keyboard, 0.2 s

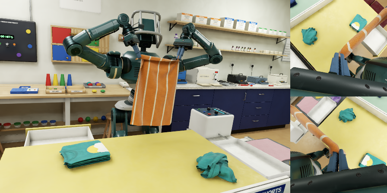R -27 56 1176, 49 86 -12, -22 0 -98, 4. L 207 52 1273, -26 86 -45, -85 1 52, 3. Base. Camera 1368, 2 23 97, 100 -8 0

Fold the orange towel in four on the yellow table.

R> a6 f21 w14 e1 j1 x3 L> a8 f21 w13 i1 q1 x2
